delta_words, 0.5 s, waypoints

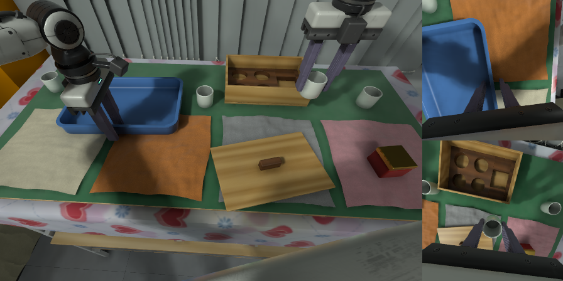R 240 315 401, 0 100 0, 100 0 1, 49. L -250 416 348, 0 100 0, -2 0 -100, 38. Base. Head -12 53. Camera 459, 0 80 60, 100 0 0

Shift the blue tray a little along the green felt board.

R right 87 down 1 away 48 cw 2 close 3 L right 0 tipaway 0 close 8 B500500500
